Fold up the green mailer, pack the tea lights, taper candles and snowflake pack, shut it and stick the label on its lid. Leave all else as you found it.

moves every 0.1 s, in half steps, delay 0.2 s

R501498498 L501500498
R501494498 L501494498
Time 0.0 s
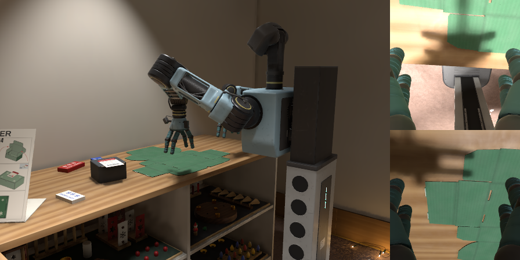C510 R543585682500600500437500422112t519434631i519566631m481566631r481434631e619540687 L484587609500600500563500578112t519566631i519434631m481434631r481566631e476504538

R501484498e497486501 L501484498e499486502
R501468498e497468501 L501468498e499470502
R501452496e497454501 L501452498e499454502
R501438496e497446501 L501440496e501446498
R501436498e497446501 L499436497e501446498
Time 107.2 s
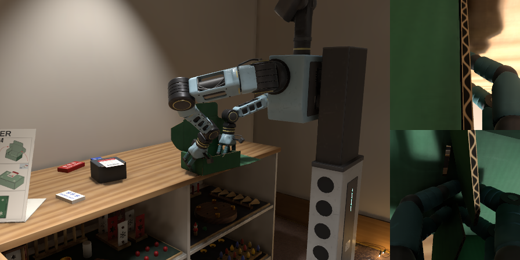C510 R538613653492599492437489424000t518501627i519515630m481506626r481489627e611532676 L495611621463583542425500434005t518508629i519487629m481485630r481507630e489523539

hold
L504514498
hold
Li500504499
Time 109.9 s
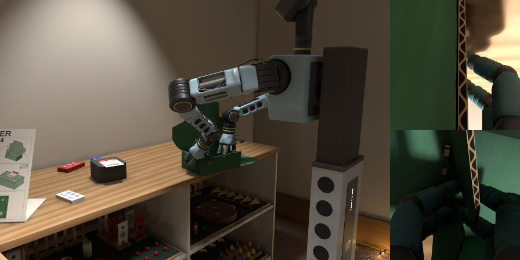C510 R538613653492599492437489423000t518501627i519515630m481506626r481489627e611532677 L496610621462580546424501435003t518507629i519488629m481487629r481506630e489524538

hold
hold
L497514501506498509500
hold
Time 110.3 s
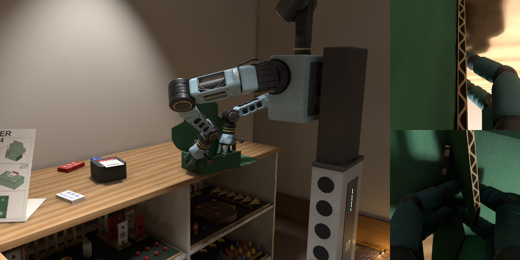C510 R538613653492599492437489424000t518501627i519515630m481506626r481489627e611532677 L496611621463582545424501435003t518507628i519488629m481487629r481506629e489524538

hold
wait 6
R497506501 L493514503
R493506503 L491514506504500508500
R491506506 L487512508503500507500
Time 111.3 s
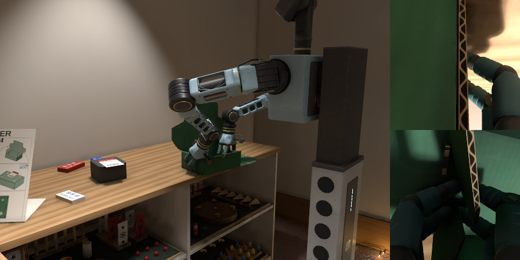C510 R538613653492599492437489424000t518501627i519515630m481506626r481489627e611532676 L496611621463581545424501435003t518507628i519488629m481487629r481506629e489524538

R489506509 L485510512e502502511
R486506510 L484508513504498505500
R489506509 L485508512502498504500
hold
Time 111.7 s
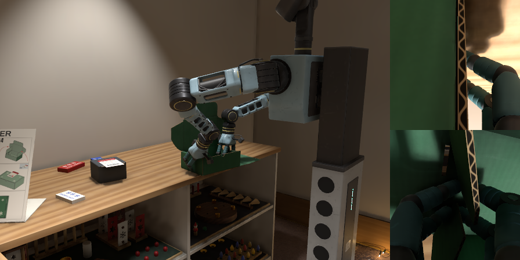C510 R537613654492599492437489423000t518501627i519515630m481506626r481489627e611532676 L495611621463582544424501435003t518507628i519488629m481487629r481506629e489524539

hold
hold
Lt500484491i500526485m500526485r500472481
Lt500489495i500519491m500519491r500479488
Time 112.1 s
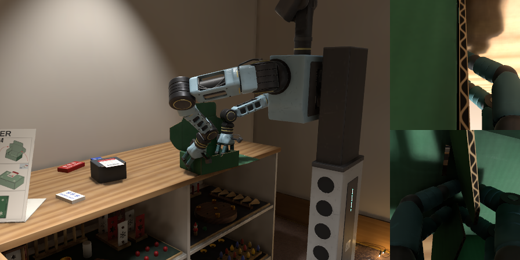C510 R536613655492599492437489423000t518501627i519515630m481506626r481489627e610532676 L494611623463582544424501435004t518508629i519487629m481486630r481506630e489523540

Lt500493497i500514494m500514494r500484491
Lt500495498i500510496m500510496r500487494
L494510501504500505500t500496499i500507497m500507497r500490495
L496510502506500506500t500497499i500506498m500506498r500492496
L496512502506498509500t500498499i500505498m500505498r500493497
L496512502508498510500t500499500i500504499m500504499r500494498
L496514502509500511500i500503499m500503499
L496516502509500511500t500499500i500503499m500503499r500495498
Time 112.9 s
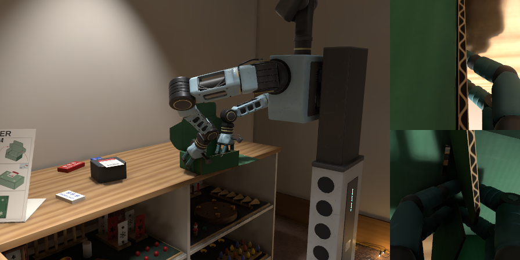C510 R536613655492599492437489423000t518501627i519515630m481506626r481489627e610532676 L494611623462581544424501435005t518508629i519486629m481485630r481507630e489523540

L496518502511498512500t500499500m500502499
L496518502513498513500i500502500
L496520502513498513500t500500499r500496498
L496522502514498514500
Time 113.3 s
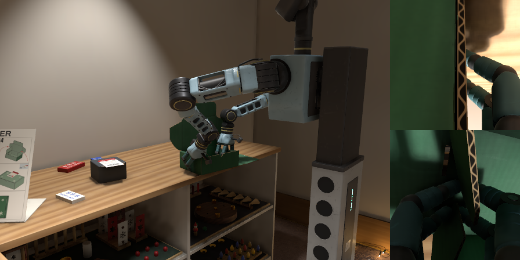C510 R536613655492599492437489423000t518501627i519515630m481506626r481489627e610532676 L494610623462580546424501435006t518509630i519486629m481485630r481507630e489524540

hold
L497526501513498516500t500499500m500502499
hold
Lt500499500
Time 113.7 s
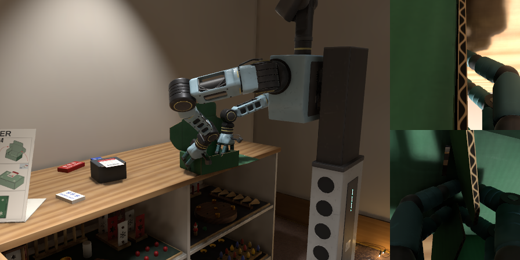C510 R536613655492599492437489423000t518501627i519515630m481506626r481489627e610532676 L493610623461578548424502435007t518509629i519486630m481485630r481507630e489524539

R497506501 L497528498
Lm500501500
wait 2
L497524498508496510500i500501500m500501500r500497499
L497518498t500501500i500501500m500500499r500501500
L496510499506496509500t500502500i500498500m500498500r500502500
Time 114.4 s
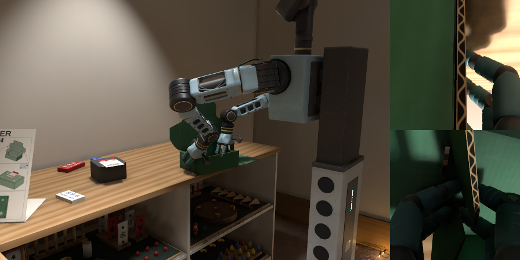C510 R536613655492599492437489423000t518501627i519515630m481506626r481489627e610532676 L493610623460577549423501436007t519509629i519486630m481485630r481508630e490524539

L496502499506498509500t500503500i500497500m500497500r500503500
L496496499504498508500
L497490501503498507500t500502500r500502500
L497492501502498504500m500501500
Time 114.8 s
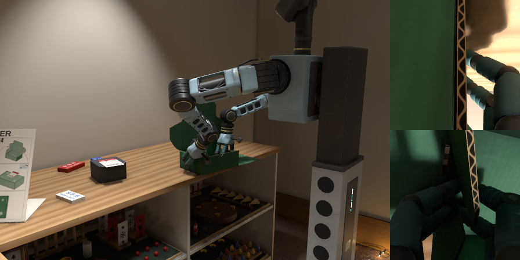C510 R536613655492599492437489423000t518501627i519515630m481506626r481489627e610532676 L493609623460578548424501435012t519512630i519483630m481483630r481510631e489524539

hold
R501506498 L497496501
L496498502
L495498504m500502499
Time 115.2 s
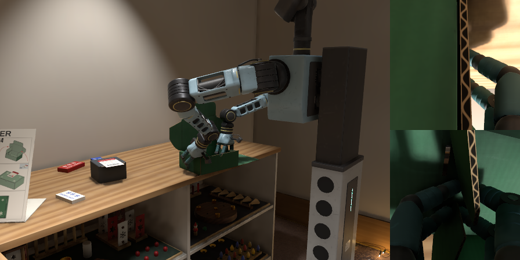C510 R536613655492599492437489423000t518501627i519515630m481506626r481489627e610532676 L493608624459577549424501435015t519513630i519481631m481482630r481511631e489524538

L494500506i500502499
Lm500503499
hold
hold
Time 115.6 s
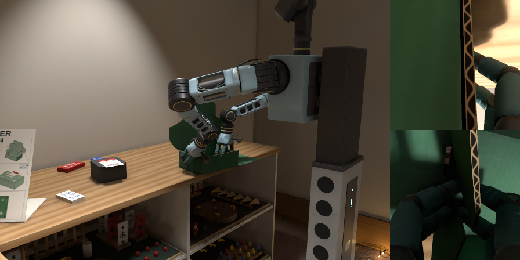C510 R536613655492599492437489424000t518501627i519515630m481506626r481489627e610532676 L492608624458577549424500435015t519513630i519482630m481482630r481512631e489524539

hold
L500504500502500501500
L500508500502500504500
L500512500m500503500
L500514500505500503500
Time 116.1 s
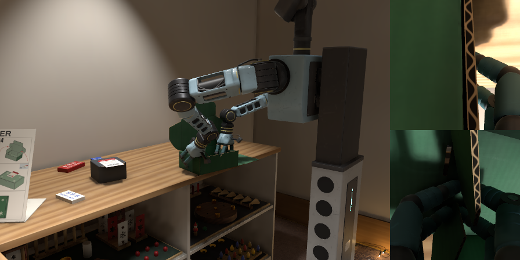C510 R536613655492599492437489424000t518501627i519515630m481506626r481489627e610532676 L492608625458576549424500435014t519513630i519482630m481483629r481512631e489524539

L498514499
L498514499i500502500
L498514499504498505500
Lm500502499
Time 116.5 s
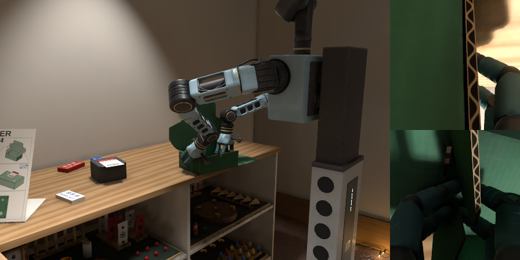C510 R536613655492599492437489424000t518501627i519515630m481506626r481489627e610532676 L492609625458575550424501435014t519513630i519483630m481484630r481512631e490525539

hold
L497514501504500505500i500502500
hold
hold
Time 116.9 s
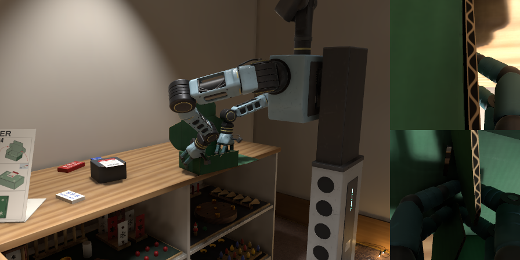C510 R536613655492599492437488424000t518501627i519515630m481506626r481489627e610532676 L492609625458576550424501435013t519513630i519484630m481484630r481512631e490525539

Lt500499501i500498501m500497501r500496500
hold
Lt500498502i500498501m500497502
Lt500497501m500498501r500496500
Lt500496500i500499500r500496500
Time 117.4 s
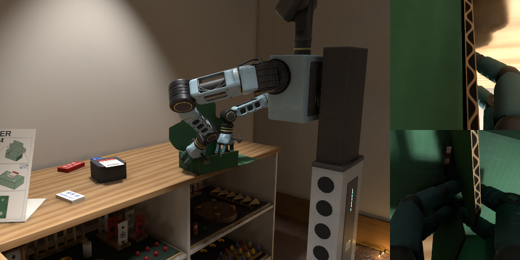C510 R536613655492599492437488424000t518501627i519515630m481506626r481489627e610532676 L492609625458576550424501435013t519513630i519483631m481482630r481509631e490525539

L500512500t500494500r500501500
Lt500495500r500501500
Lt500498499i500505499m500505499r500495498
Lt500493496i500514496m500513496r500486494
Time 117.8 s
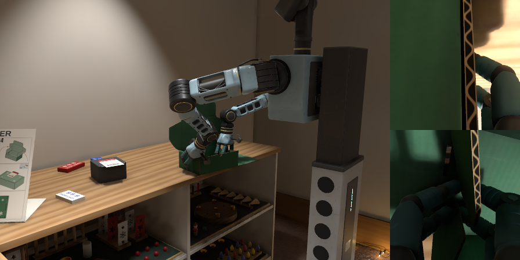C510 R536613655492599492437488424000t518501627i519515630m481506626r481489627e610532676 L491609625458576549424500435010t519508631i519482631m481481631r481507631e490525539

Lt500488492i500521491m500521491r500479489
Lt500487492i500521490m500521491r500478488
Lm500519491
Lt500488494
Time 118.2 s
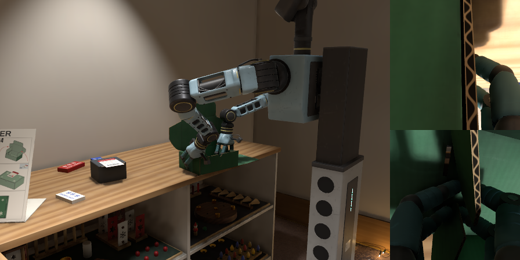C510 R536613655492599492437489424000t518501627i519515630m481506626r481489627e610532676 L492609625458576549424500434006t519507631i519485631m481484630r481506631e490525539

Lr500480488
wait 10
L500506500504500505500t500490495i500516493m500516493r500482490
L502500501502500504500t500491496i500513494m500513494r500484492
L502496501499500504500t500492496i500512495m500512495r500486493
L502494501496500507500t500493497i500511496m500511496r500487494
L503492502492500512500i500510496m500510496r500488494e503494521
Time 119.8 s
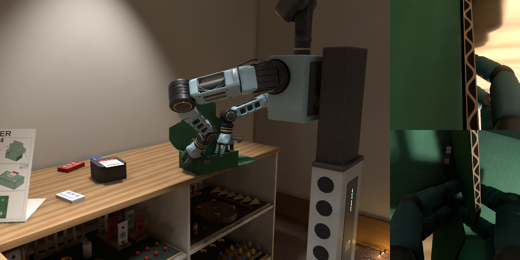C510 R536613655492599492437488424000t518501627i519515630m481506626r481489627e610532676 L491609625458577548425500434004t518507630i519486630m481485630r481505630e490525539

L503494502491500513500t500494497e506496530
L505498503490500515500m500509496r500489494
L505502503493500514500t500495498
L503504502497500512500m500508497
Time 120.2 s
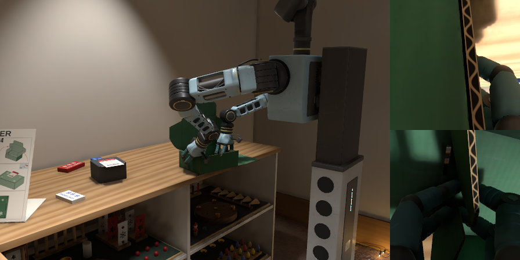C510 R536613655492599492437489424000t518501627i519515630m481506626r481489627e610532676 L491608625454577544425493435005t519506630i519485631m481485630r481506631e490524542

L503508502501500510500i500510496r500488494
L503510502m500506498
L502512501504502508500
L502516501506502506500
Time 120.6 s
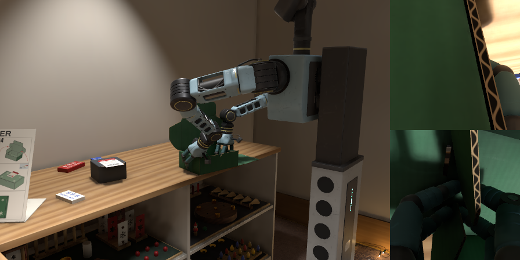C510 R536613655492599492437489424000t518501627i519515630m481506626r481489627e610532676 L492609625450575542425487435005t519506630i519485630m481486629r481507631e491524545

L502518501507502507500
L500520500
hold
hold
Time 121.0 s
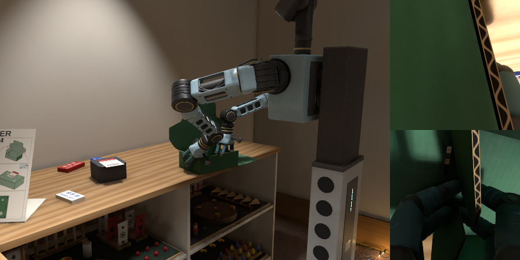C510 R536613655492599492437488424000t518501627i519515630m481506626r481489627e610532676 L492609625448574543426486434004t518507630i519486630m481487629r481508631e491525545

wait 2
L499520502507504504500
L499520502508506506500
L500520500510506507500
L498522499512506508500
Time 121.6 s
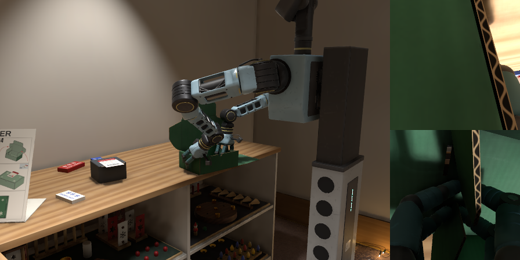C510 R536613655492599492437488424000t518501627i519515630m481506626r481489627e610532676 L492609625447573543426486434004t518507630i519486629m481487629r481509631e491526546

L498522499513504509500
L497524501513506509500
L497524501513506509500
L496522499513506509500
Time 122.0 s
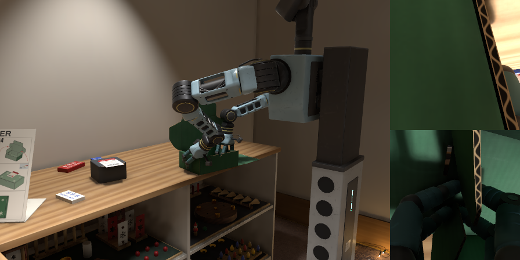C510 R536613655492599492437488424000t518501627i519515630m481506626r481489627e610532676 L492609625446571544426485434004t518508630i519487629m481488629r481509632e492527546

L496522499
hold
hold
hold
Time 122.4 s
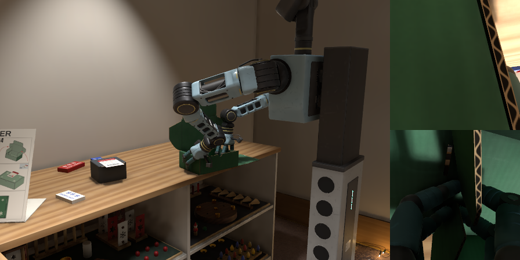C510 R536613655492599492437488424000t518501627i519515630m481506626r481489627e610532676 L492610626444569546427485433004t518508631i519488629m481489629r481510632e492528546

hold
L496516499507506500500t500494498i500504499m500502499r500487495
L496508499503506495500t500495498i500503500m500501500r500488496
L494500498498504492500t500496498i500502500m500499500r500489496
L496494499496504488500r500490496
L497490498495504485500t500496499i500502500r500491497
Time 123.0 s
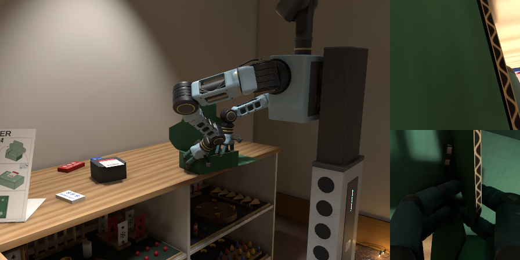C510 R536613655492599491437488424000t518501627i519515630m481506626r481489627e610532676 L492610625445571545427485433005t518509631i519487629m481488629r481510632e492528546

L499488497499504483500t500497499r500492497e490474486
L501488498504504486500r500493498e490480482
L501494498508504488500r500494498
Lr500495498
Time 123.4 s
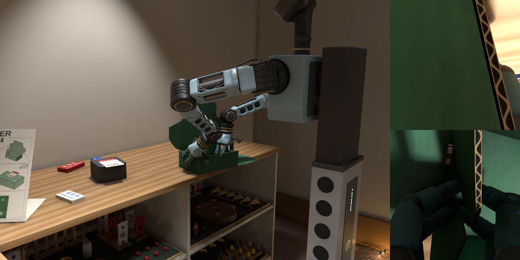C510 R536613655492599491437488424000t518501627i519515630m481506626r481490627e610532676 L491609625450576543426489434006t518508631i519485630m481486629r481508632e491525545

L501502498505502496500
L501504498504502501500
L503508499505502503500
L502510501507502504500
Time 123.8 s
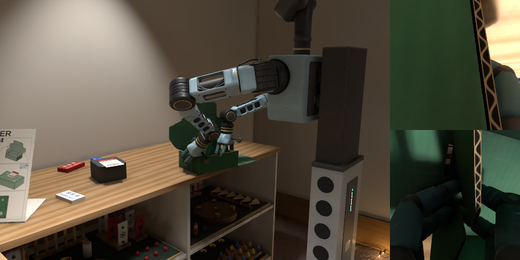C510 R536613655492599491437488424000t518501627i519515630m481506626r481490627e610532676 L491608625454577545425494434006t518509631i519486630m481485629r481508632e490524542

L502512501507502504500
L500516500507502504500
L500520500508502506500
L500522500510502507500i500501500m500500501r500493497
